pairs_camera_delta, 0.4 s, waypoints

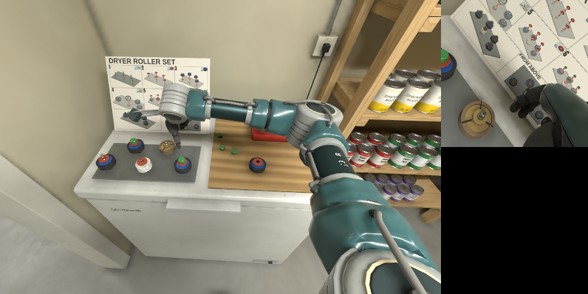R -154 -38 653, 0 70 72, -31 -68 66, 71, tips 15 4 125, 24 90 126, 7 90 126, -10 40 66, -22 39 60. Base. Head -26 46. Camera 553, 0 -69 -72

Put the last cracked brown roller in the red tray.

position x=-46 y=+22 z=+37 rotation rx=+0.4 ry=-0.2 rz=+0.2 grip=-8 thumb thumb_x=+0 thumb_y=+4 thumb_z=+0 index index_x=+0 index_y=-3 index_z=+0 middle middle_x=+0 middle_y=-5 middle_z=+0 ring ring_x=+0 ring_y=-1 ring_z=+0 little little_x=+0 little_y=+0 little_z=+0 | base forward=+0 left=+0 turn_left=+0.0
